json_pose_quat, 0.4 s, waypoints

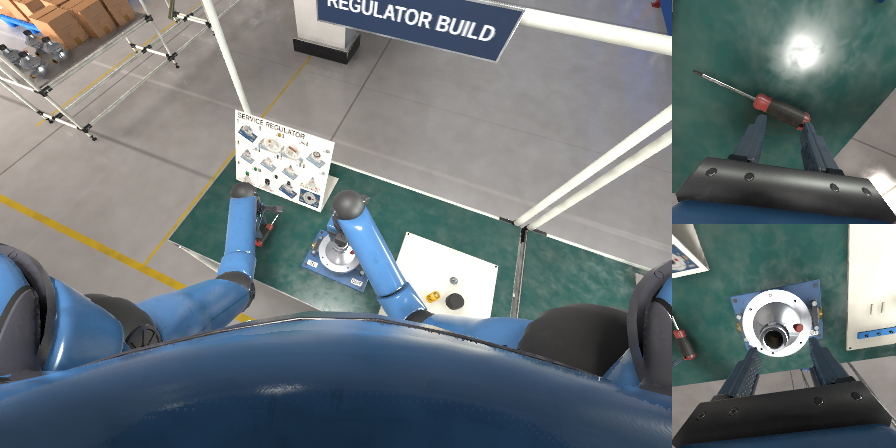R 405 -21 208, 4 -1 -100, -38 -93 -1, 68. L 510 295 68, -3 4 -100, -99 13 4, 49. Base. Camera 93 1 942, 45 1 -89, 2 -100 0
{"right": {"position": [0.405, -0.021, 0.208], "rotation": [0.000, -0.981, 0.191, -0.018], "gripper": 0.068}, "left": {"position": [0.510, 0.295, 0.068], "rotation": [0.001, -0.657, 0.753, 0.024], "gripper": 0.049}, "base": [0.000, 0.000, 0.000]}

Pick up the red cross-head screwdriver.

{"left": {"position": [0.532, 0.287, 0.068], "rotation": [0.002, -0.859, 0.511, 0.029]}}
